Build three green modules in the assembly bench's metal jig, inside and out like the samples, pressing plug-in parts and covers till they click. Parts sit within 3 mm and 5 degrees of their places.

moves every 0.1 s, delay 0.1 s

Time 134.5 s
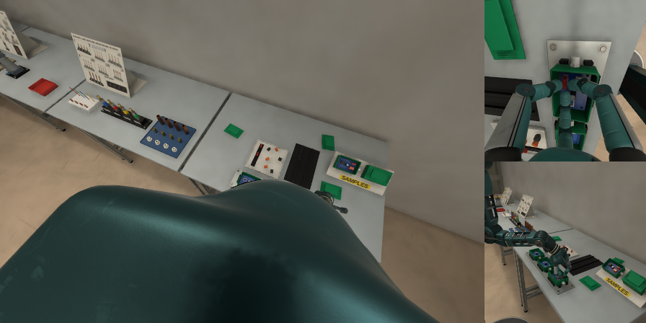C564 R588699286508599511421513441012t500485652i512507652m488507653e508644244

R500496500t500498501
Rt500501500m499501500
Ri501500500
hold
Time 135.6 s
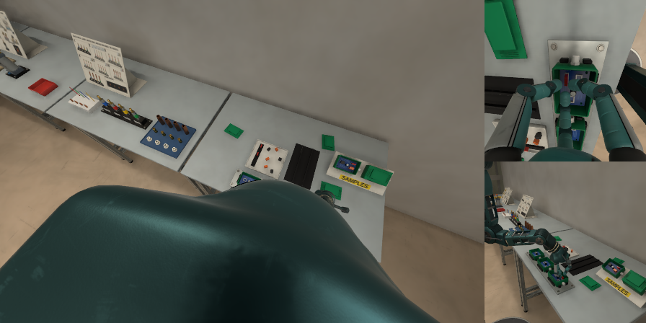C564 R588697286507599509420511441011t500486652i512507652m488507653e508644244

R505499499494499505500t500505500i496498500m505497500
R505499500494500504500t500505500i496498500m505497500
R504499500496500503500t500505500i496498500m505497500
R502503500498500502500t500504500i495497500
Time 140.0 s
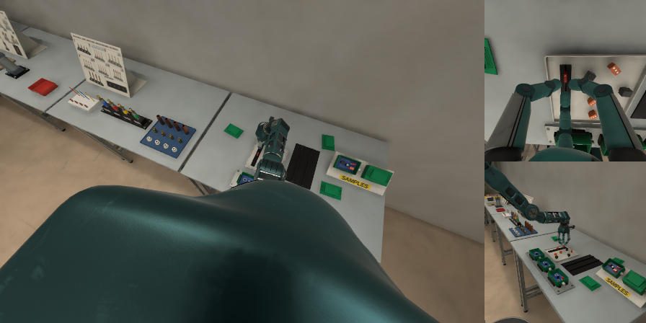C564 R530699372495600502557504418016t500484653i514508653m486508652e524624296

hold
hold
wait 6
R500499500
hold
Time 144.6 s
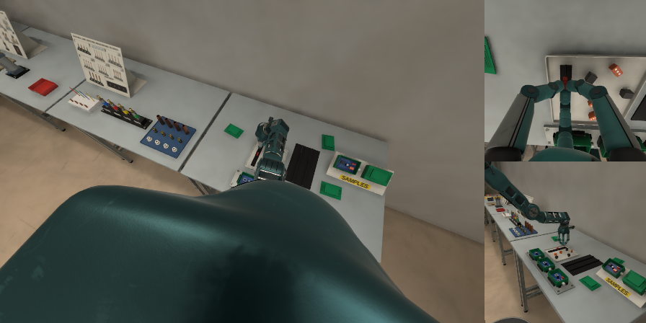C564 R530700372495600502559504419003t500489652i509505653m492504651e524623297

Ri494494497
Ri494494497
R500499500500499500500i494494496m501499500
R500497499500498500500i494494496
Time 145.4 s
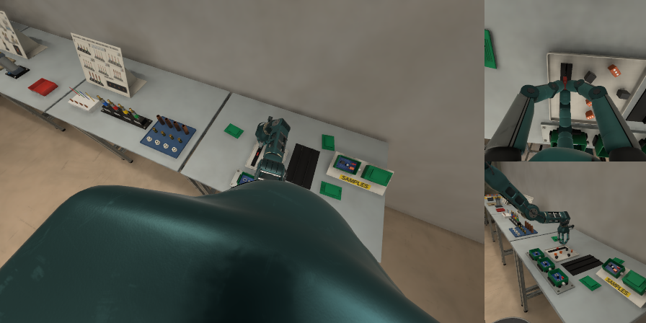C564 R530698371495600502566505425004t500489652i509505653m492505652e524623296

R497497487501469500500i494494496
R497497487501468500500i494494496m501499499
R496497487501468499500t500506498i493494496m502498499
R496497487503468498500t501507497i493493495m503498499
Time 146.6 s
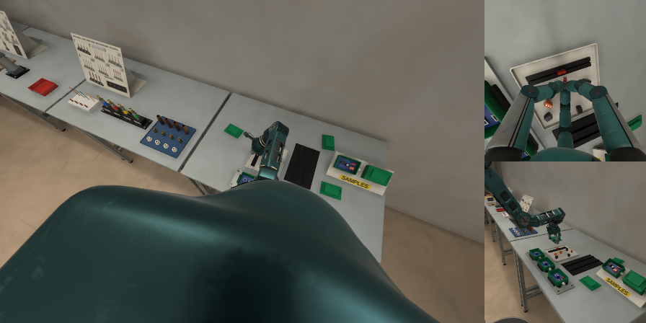C564 R526692356506595531590481539003t500489652i509505653m492504652e519634282

R497496488512475484500t501507497i493492495m502498499
R497497487508474483500i493492495m502498499
R496497487505473483500i493492495m502498499
R496497486502473482500i493492495m502498499
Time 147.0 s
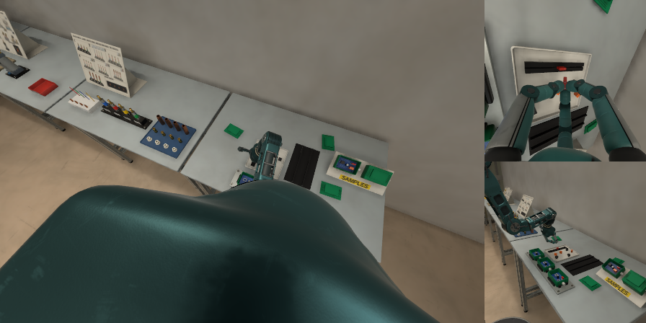C564 R525690351512585551564454562003t500489652i509505653m492504652e513640269

R496498486500473482500t501506497i493492495m502498499
R497498486498473481500t501506497i493492495m502498499
R497498486497473481500i493492495m502498499
R497498486497473482500t501507497i493492495m502498499
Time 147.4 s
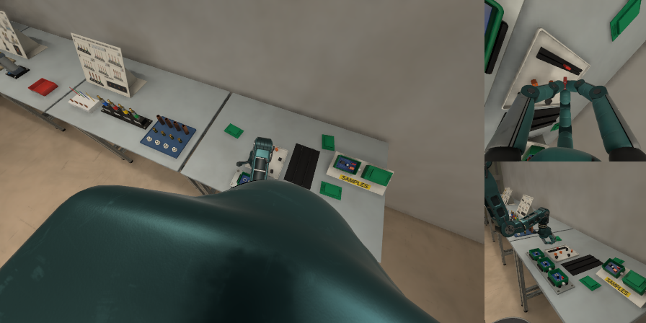C564 R523689346512582556521442579003t500489653i509505653m492504652e510642263

R496498487497473482500t501507497i493492495m502498499
R496498486496473482500t501507497i493493495m501498499
R497498486496473482500t501507497i493493495m501498499
R497499486495473482500t501506497i493493495m502498499
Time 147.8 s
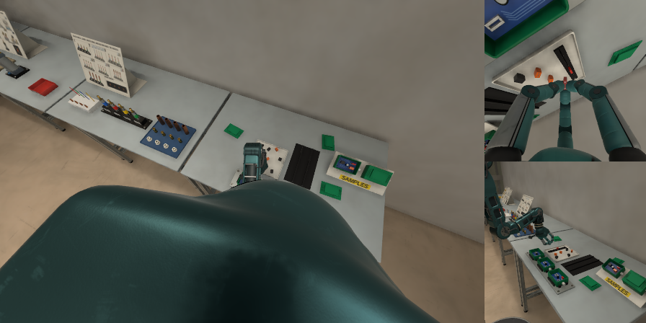C564 R522688340511581557474447581003t500489653i509505653m492504652e508643256

R497500487494473482500t501506497i493492495m502498499
R496500487492473483500t501506497i493492495m502498499
R497500487491473484500t501507497i493492495m501498499
R497501488490473485500t501507497i493492495m501498499
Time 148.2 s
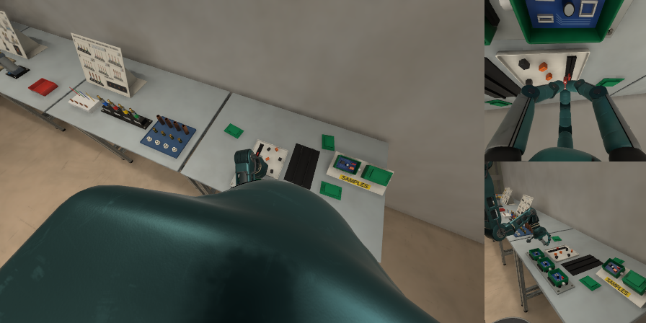C564 R520688334510584554433466566003t500489653i509505653m492504652e507644250

R497503489488474486500t501507497i493492495m501498499
R497503489486474487500t501506497i493492495m502498499
R497503489484474489500t501506497i493492496m502498499
R497504490484475490500t501507497i493492496m502498499
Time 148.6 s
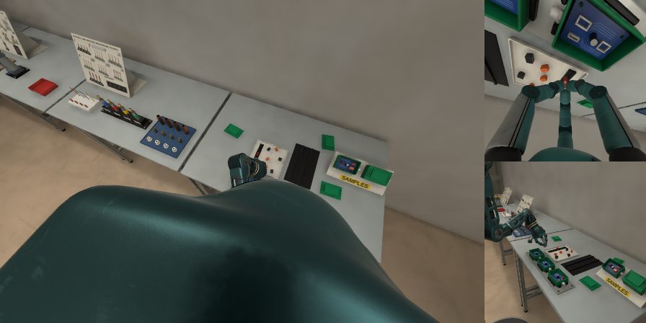C564 R519689329509590542408491538003t500490653i509505653m492504652e507644246

R497504491484474491500t501507497i493492495m501498499
R497504490484473492500t501507497i493492495m501498499
R497504489485472493500i493492495m501498499
R497504488487471494500i493492495m502498499
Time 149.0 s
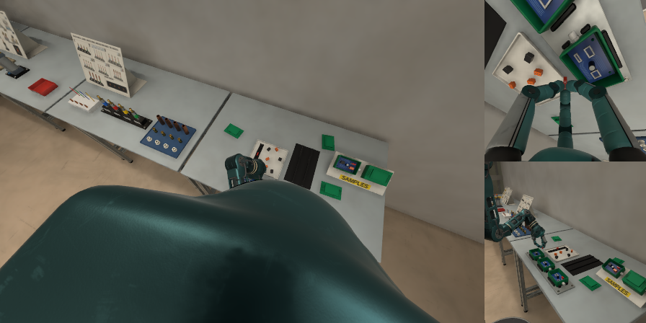C564 R518690324509597523400509501003t500489653i509505653m492504652e506644246

R497503488490470496500i493492495m502498499
R497504488493471497500t501507496i493492495m501498499
R498506489495474498500t501507496i493492495m501498499
R499512492497481499500i493492495m501498499
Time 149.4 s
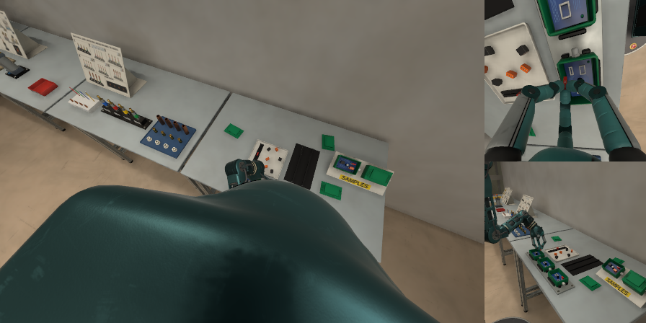C564 R517692319508599512410513458003t500490653i509505653m492504652e507644240

R499517496499489500500t501507497i493492495m501498499
R499516499t501507497i493492495m501498499
R500511499500499500500t501507497i493492495m501498499
R500505500t501507497i493492495m501498499
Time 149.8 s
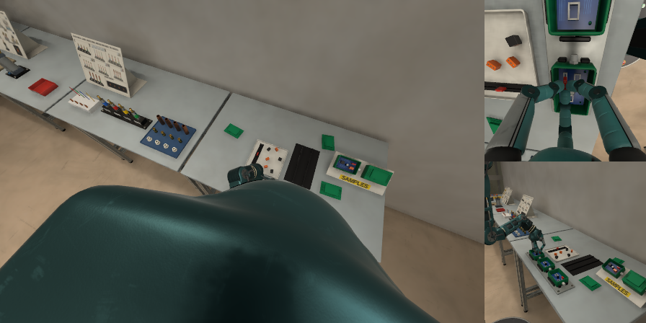C564 R516698317507599510420512441003t500489653i509505653m492504652e508643236

Rt501507497i493492495m501498499
R500500500t500505497i495494496m500499499
Ri495494496
Ri495494496
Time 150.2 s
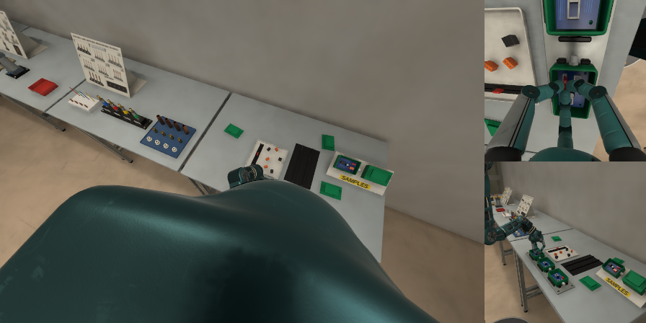C564 R516699317507599510420512441003t500489653i509505653m492505652e508643235

Ri494494497m501499500
Ri494494497m501499500
Ri494494497m501499500
Ri494494496
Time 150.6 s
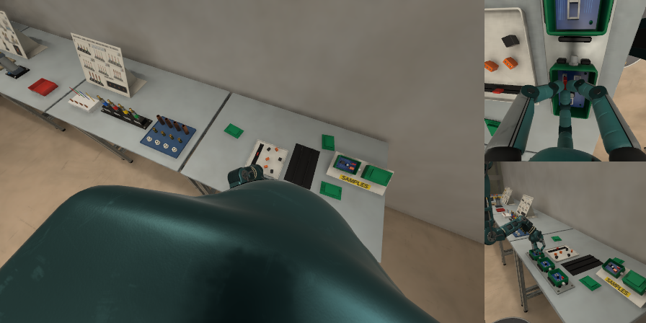C564 R516699317507599510420512441004t500489652i509505653m492505652e508643235

Ri494494496
Ri494494496
Ri494494496
R500501501499500500500i494494496
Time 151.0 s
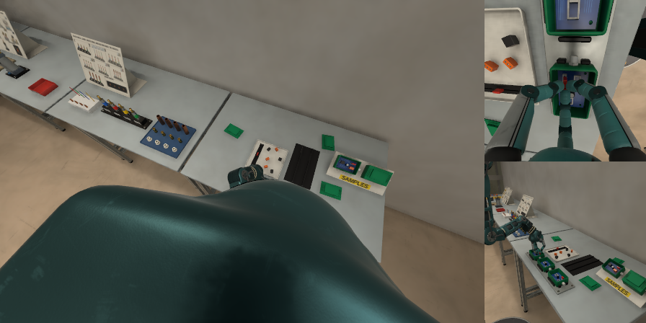C564 R516699317507599510420512441004t500489652i509505653m492505652e508643235

R501502502499501500500i494494496
R500503503499501500500i494494496
R500504502i494494496
R499504500i494494496
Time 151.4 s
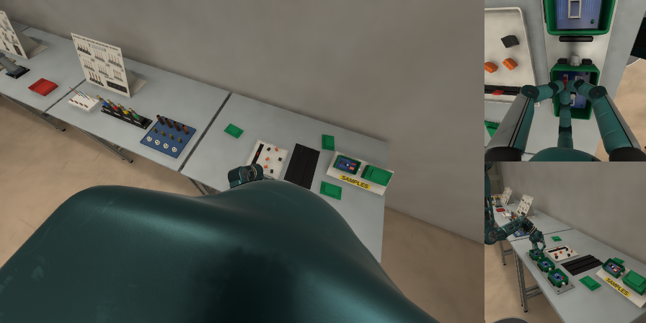C564 R516700317507599509419511442004t500489652i509505653m492505652e508644237

R500503500i494494496
Ri494494496m501499499
Ri493494496m502498499
Ri494495496m501499499
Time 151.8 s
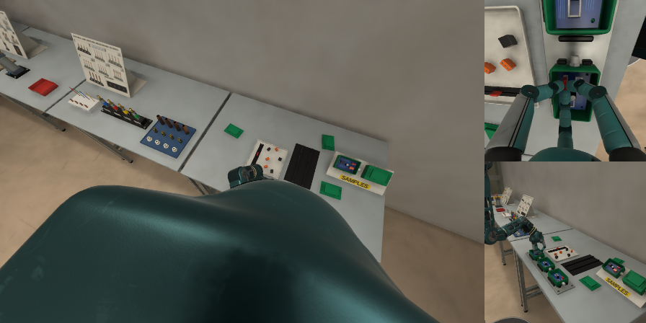C564 R516701318508599509419511442004t500489652i509505653m492505652e508644237

Ri494495496
Ri494495496m500499500
Ri494495496m500499500
Ri494495496m501499499
Ri494495496m501499499
Ri494495496m501499499
Ri494495497m500499500
Ri494495497m501499500
Rt500504499i496496498m500499500
Rt500501500i498499499
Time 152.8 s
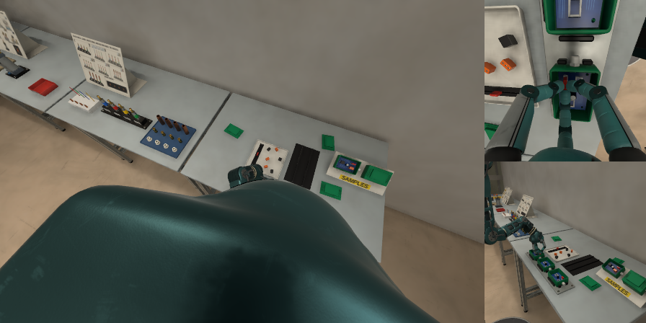C564 R516701317508599509419511442004t500489652i509505653m492505652e508644237

Rt500499500i500500499m500500499
R500500500i501501500m499501500
Rt500498500i502501500m498501500
Rt500497500i502501500m497502500
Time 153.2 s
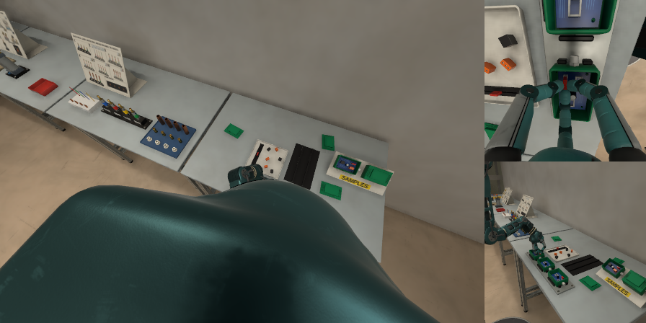C564 R516701317508599509419511442006t500488653i510506653m492505652e508644237

Rt500496500i502501500m497502500
Rt500496500
Rt500496500
hold
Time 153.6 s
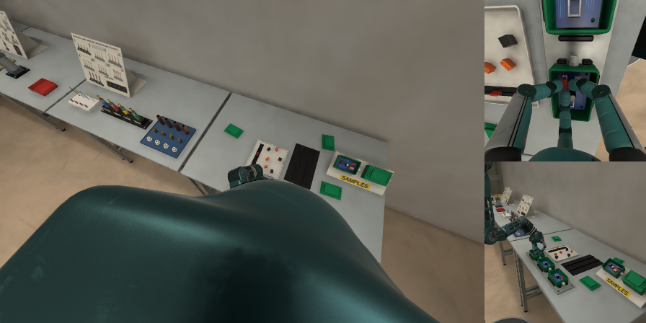C564 R516701317508599509419511442010t500486652i512507653m489506651e508644237

Rt500496501
R500499501
R500498501t500496502m498501501
R500496501
